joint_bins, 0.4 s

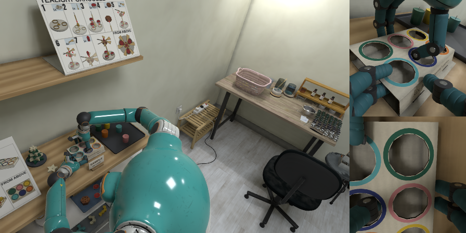R joints 40 61 -32 99 57 -89 65, 481 -369 823, 16 -10 -98, 85 -50 19, 52, tips 0 -32 144, 12 38 147, -12 38 147. L joints 59 2 -55 59 -88 32 -136, 453 -281 833, 7 -92 -39, -97 -15 19, 36, tips 0 27 146, 12 -26 147, -12 -26 146. Torso joints 476. Base. Camera -23 463 1807, 2 -80 -60, -97 -16 17

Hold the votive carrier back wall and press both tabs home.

129 128 127 128 127 127 129 139 128 122 128 128 128 128 128 129 128 128 128 128 129 128 128 129 75 128 128 128 128 128 128 128 128 128 128 128 128 128
